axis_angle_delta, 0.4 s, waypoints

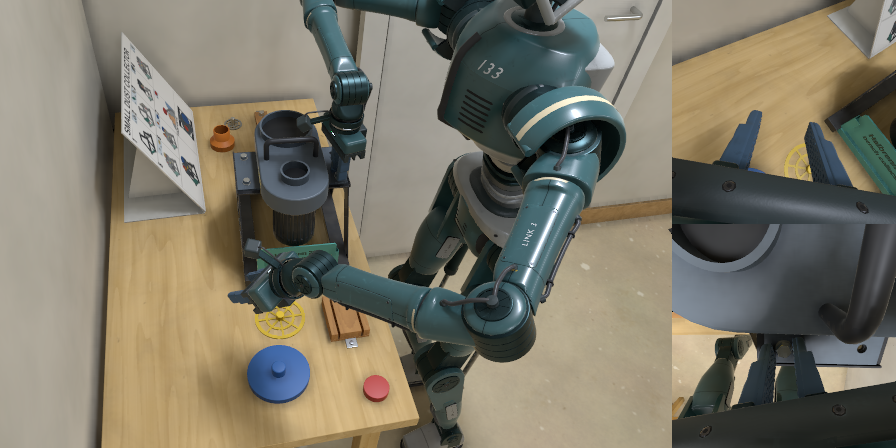R 318 -99 221, 3 -2 -100, 22 -97 3, 19. L 550 153 186, 51 -51 -69, -71 -71 0, 45. Base. Camera 598 860 1084, -20 -67 -72, -97 22 6

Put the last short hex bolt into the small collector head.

right position: -0.1 -0.2 1.9
base: 0.0 0.0 0.0
